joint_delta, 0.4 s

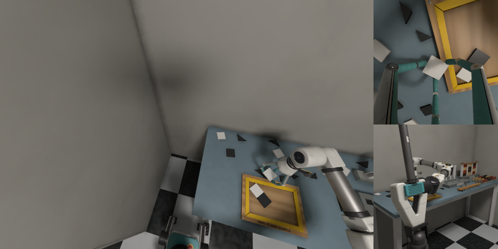R joints 128 70 -104 90 -83 97 66, 574 -409 56, 1 0 -100, -69 72 -1, 58, tips 0 -33 199, 32 17 200, -32 17 199. Torso joints 163. Base. Camera 277 7 862, 54 13 -83, 23 -97 -1

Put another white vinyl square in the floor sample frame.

R502634520649479529514485t500503500i491497499m508496499 B500500500
